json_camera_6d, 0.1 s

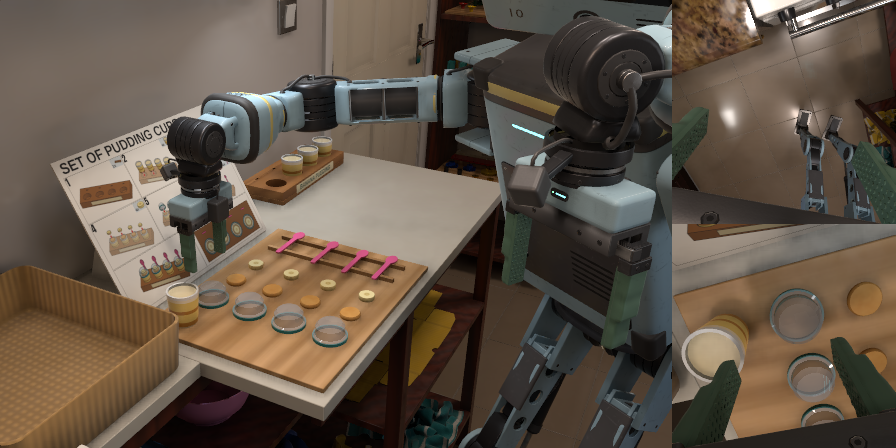R -225 54 1249, -1 90 44, 48 -38 79, 70. L 201 67 649, -2 90 43, -51 -38 77, 110. Base. Camera 1560, 2 -90 -43
{"right": {"position": [-0.225, 0.054, 1.249], "rotation": [-0.877, -0.222, 0.427, 0.481, -0.383, 0.789], "gripper": 0.070}, "left": {"position": [0.201, 0.067, 0.649], "rotation": [-0.860, 0.202, -0.468, -0.509, -0.376, 0.774], "gripper": 0.110}, "base": [0.000, 0.000, 0.000]}

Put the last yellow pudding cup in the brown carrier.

{"right": {"position": [-0.242, 0.071, 1.212], "rotation": [-0.877, -0.226, 0.424, 0.480, -0.378, 0.791], "gripper": 0.070}, "left": {"position": [0.201, 0.068, 0.649], "rotation": [-0.861, 0.203, -0.467, -0.509, -0.376, 0.774], "gripper": 0.110}, "base": [0.000, 0.000, 0.000]}
